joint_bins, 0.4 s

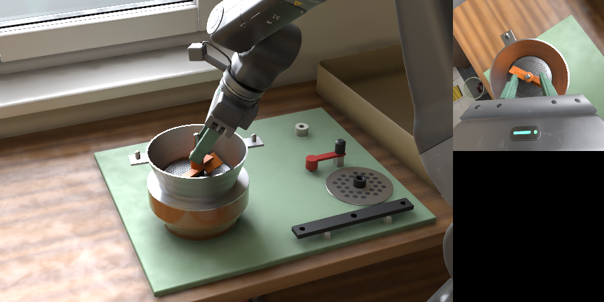R joints 7 39 90 36 34 111, 593 -51 941, 41 29 -87, 58 -82 -1, 46. Torso joints 476. Camera -139 662 1571, 58 -62 -53, -73 -68 -1

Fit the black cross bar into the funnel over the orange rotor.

149 103 137 120 159 106 106 128
